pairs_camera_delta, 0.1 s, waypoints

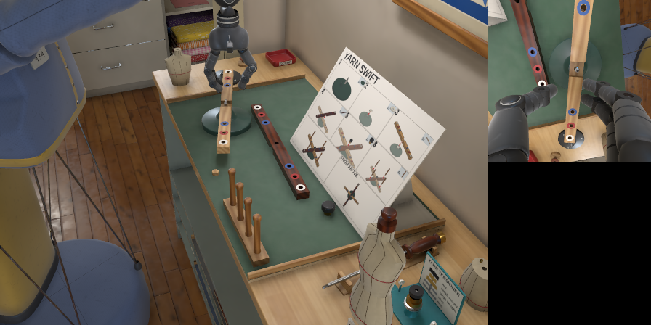R -40 -231 1544, 2 81 58, -100 2 1, 43, tips 0 -34 176, 15 32 178, -15 32 178. Camera 862, -2 -80 -60

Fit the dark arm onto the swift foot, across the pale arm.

position x=+56 y=+39 z=-41 rotation rx=+0.7 ry=-3.7 rz=-2.5 grip=+2 thumb thumb_x=+0 thumb_y=+0 thumb_z=+0 index index_x=+0 index_y=+1 index_z=+0 middle middle_x=+0 middle_y=+1 middle_z=+0
